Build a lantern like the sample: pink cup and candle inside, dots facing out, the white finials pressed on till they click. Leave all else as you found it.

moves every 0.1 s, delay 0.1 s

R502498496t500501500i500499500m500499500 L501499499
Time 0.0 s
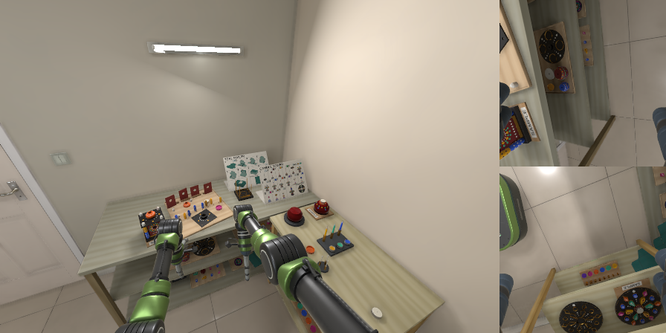C526 R495689391500600500486500599126t500425646i512574647m488574647e522604332 L422689396493588547512548413126t500575645i512426647m488426647e435638299 E492527

R505502500503504499500t500509500i500491500m500491500e503510498 L495498496502499500500
R509507506507509497500t500512500i500488500m500488500e507523492 L485496492504497501500
R517515510511518494500t500511500i500489500m500489500 L472494485507495501500
R525520513514526491500t500510499i500490499m500490499 L462491478510492502500
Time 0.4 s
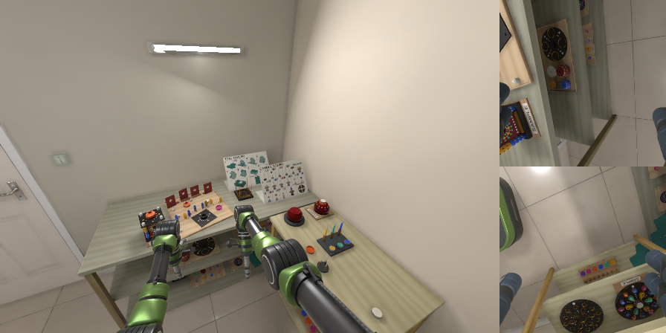C526 R496691393502600504493496600111t500435646i512563647m488563647e523607331 L419689394492586550513550415126t500575645i512426647m488426647e434640297 E492527

R531522513516533490500t500511500i500489500m500489500 L456487471512491502500
R534522511516536490500t500511500i500489500m500489500 L454484465513490503500
R536520505516538492500t500512500i500488500m500488500 L456481461513490504500
R536518500515539493500t500511500i500489500m500489500 L459479458513490504500
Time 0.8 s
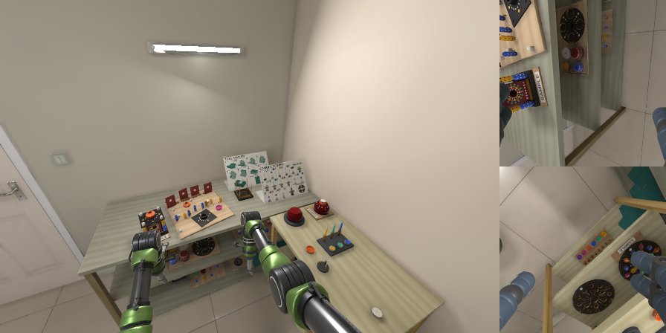C526 R506698398517597517525479595089t500446646i512552647m488552647e528621325 L405685386485580559520561423126t500575645i512426647m488426647e431648285 E492527

R535515494514540494500t500511500i500489500m500489500 L463477456512490505500
R533513490513540496500t500511500i500488500m500488500 L466476454512490505500
R531511484512540498500t500512500i500488500m500488500 L470475452511491505500
R529509479511541500500t500512500i500488500m500488500 L474473451511491505500
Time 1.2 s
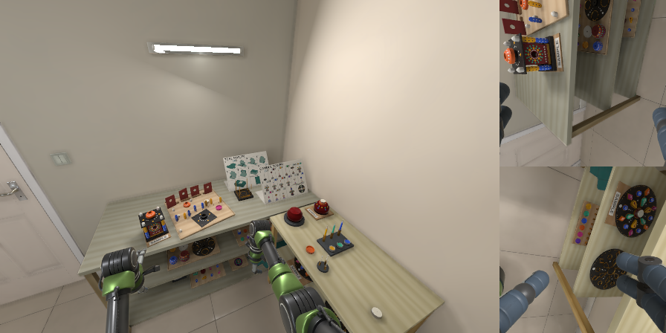C526 R518704398534592521563461568062t500460646i512539647m488539647e534635315 L391677372474569568525573436126t500575645i512426647m488426647e430656269 E492527

R528507474509541502500t500512500i500488500m500488500 L478471450511491505500
R525505470509541503500t500512500i500488500m500488500 L481470450510491505500
R521504467508541505500t500512497i500491498m500491498 L484470451509492505500
R518502464508541507500t500504500i500496500m500496500 L488471455508492505500
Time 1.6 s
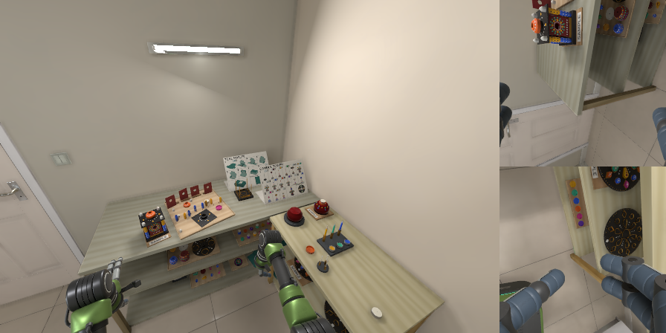C526 R528707390541590513587457524033t500474646i512525647m488525647e541647303 L382667355463557573527582449126t500575645i512426647m488426647e433661255 E492527

R514499462507541509500t500510497i500492498m500492498 L492476463507494505500
R511496461506540511500t500520491i500484494m500484494 L495483473505495504500
R507493460505540513500t500505499i500496499m500496499 L497489484
R504490459505539515500t500491503i500505502m500505502 L499495492
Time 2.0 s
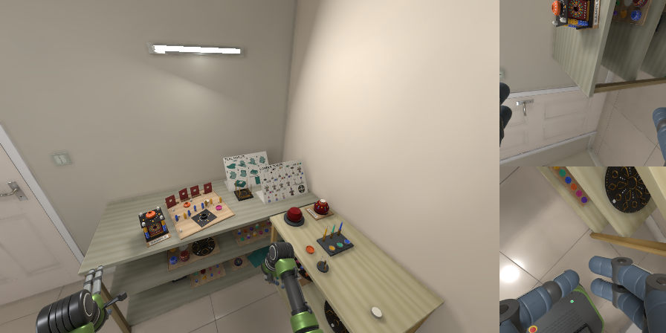C526 R533707375533594500590468469002t500492640i512511643m488511643e546656287 L378658341454548574525588459126t500575645i512426647m488426647e437662246 E492527

R501487460504537516500i500509504m500509504 L500498497
R498485463504534516500
R497485469503528514500t500497501
R497488477502521511500
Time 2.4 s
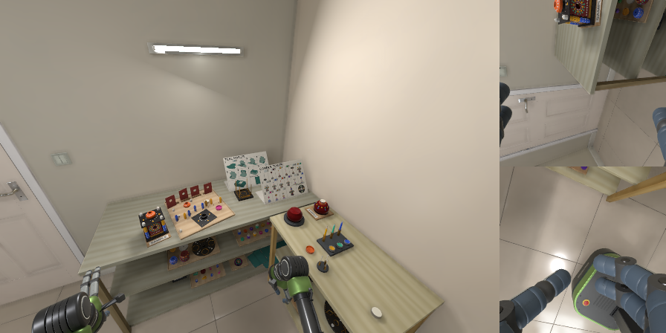C526 R533703362513599495571487431021t500480645i512519647m488519647e550661270 L377657340453548574525588459126t500575645i512426647m488426647e438663245 E492527

R498492486501512507500
R498496493
R499498498500502501500
R500499499
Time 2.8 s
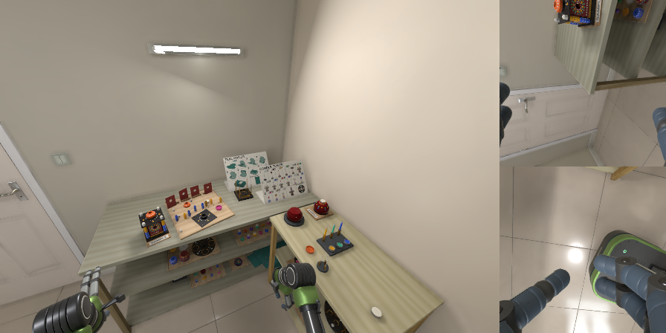C526 R532700357504600495562494421022t500479645i512519647m488519647e551662263 L377657340453548574525588459126t500575645i512426647m488426647e438663245 E492527

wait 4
R501499499 L501499498
hold
hold
hold
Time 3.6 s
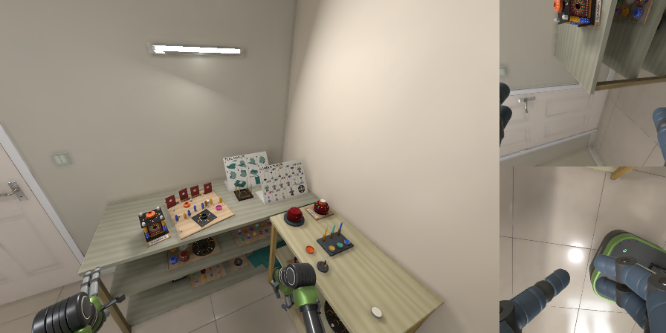C526 R532700357504600495561494421022t500479645i512519647m488519647e551662262 L377657339453548574525588459126t500575645i512426647m488426647e438663245 E492527

hold
B503501501
L500499499 B507502501
B512502502
B517503503
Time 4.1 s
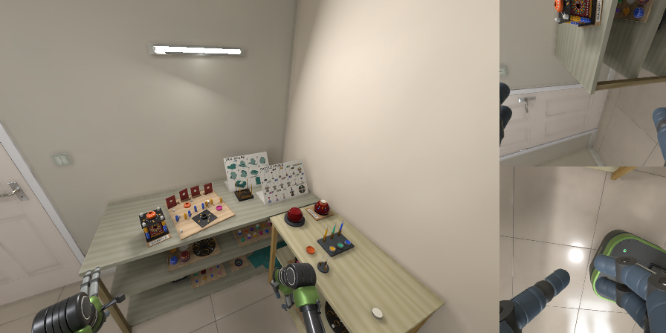C526 R532700358504600495561494421022t500479645i512519647m488519647e551663263 L377657340453548574525588460126t500575645i512426647m488426647e438663246 E492527

B522505505
R500500500 B527506506
B531507506
B535508507
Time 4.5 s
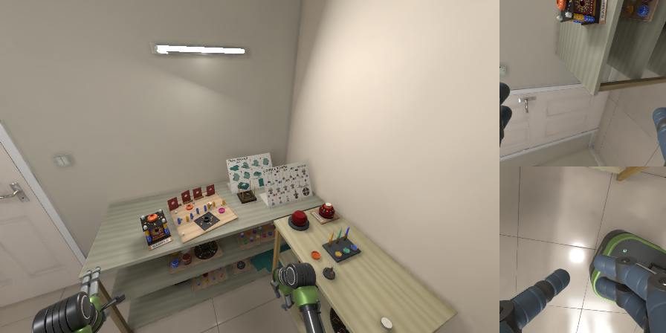C526 R532700357504600495561494421022t500479645i512519647m488519647e550663265 L377657340453548574525588459126t500575645i512426647m488426647e437663247 E492527

B538508508
B542509509
B546510509
B550511510
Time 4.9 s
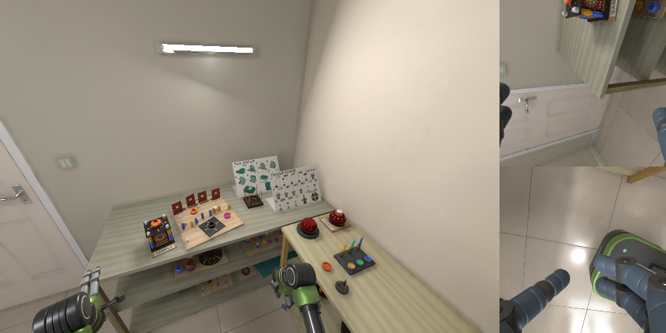C526 R532700357504600495561494421022t500479645i512519647m488519647e551663263 L377657340453548574525588459126t500575645i512426647m488426647e438663246 E492527

B552511511
B555512511
B558513511
B560514512
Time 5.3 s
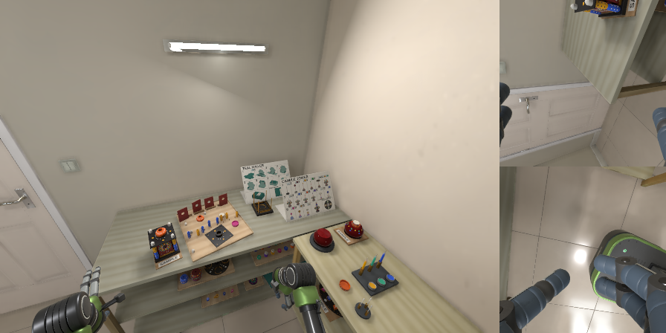C526 R532700357504600495561493421022t500479645i512519647m488519647e551663263 L377657340453548574525588459126t500575645i512426647m488426647e438663245 E492527

B561514513
B562514513
B563514513
B564514513
